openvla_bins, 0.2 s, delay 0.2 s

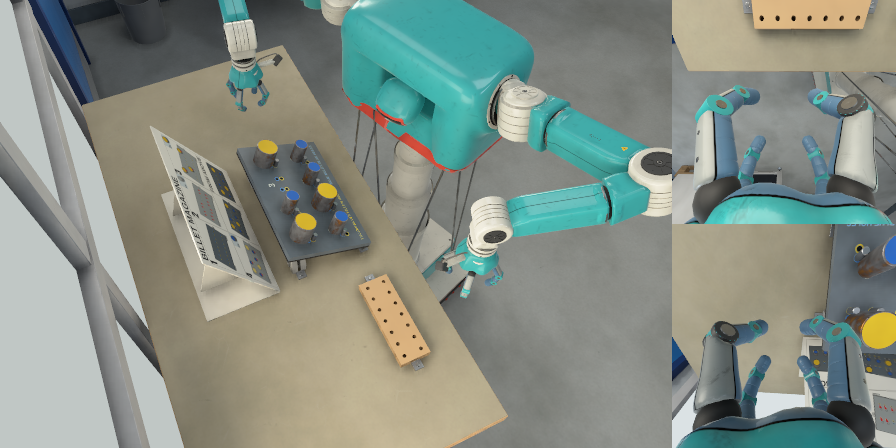R -232 -335 1521, -4 50 87, -35 81 -48, 50, tips 0 -32 123, 32 0 123, 0 32 123, -32 0 123. L 285 110 1222, 0 55 84, -94 -29 19, 70, tips 0 42 123, 42 0 123, 0 -42 123, -42 0 123. Base. Camera 1303, 0 -54 -84

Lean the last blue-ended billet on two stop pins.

112 114 133 125 131 127 101 128 128 128 128 128 128 128 128 128 128 128 128 128 128 128 128 128 128 141 128 128 128 128 128 128 128 128 128 128 128 128 128 128 128
